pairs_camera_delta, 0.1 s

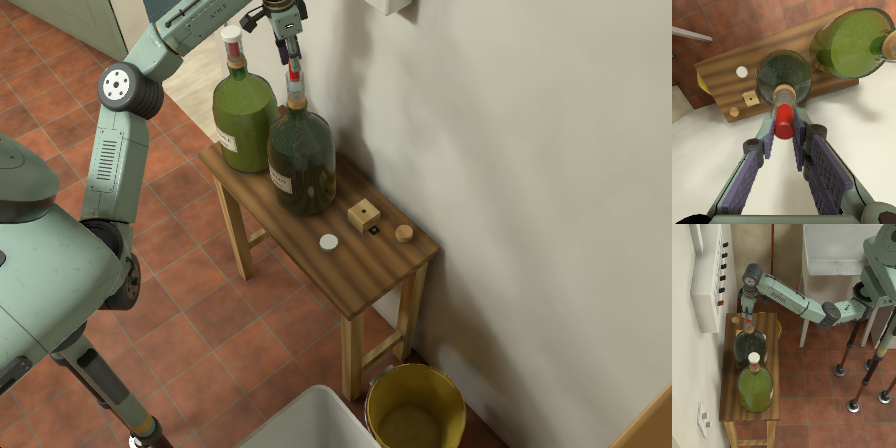R -92 -351 1354, 12 54 84, -36 -76 54, 21. Base. Camera 1365, -1 -58 -82

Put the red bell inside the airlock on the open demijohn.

position x=-1 y=+8 z=+13 rotation rx=-0.1 ry=+0.0 rz=+0.0 grip=-21 | base forward=+0 left=+0 turn_left=+0.0
